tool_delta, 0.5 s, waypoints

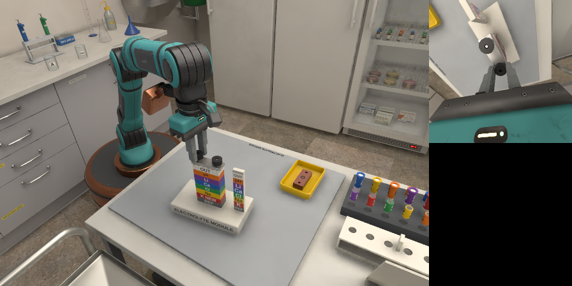R -70 450 595, 0 100 0, -66 0 -75, 24. Camera 649, -4 58 81, 100 7 0

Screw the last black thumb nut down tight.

R500501500500500481515
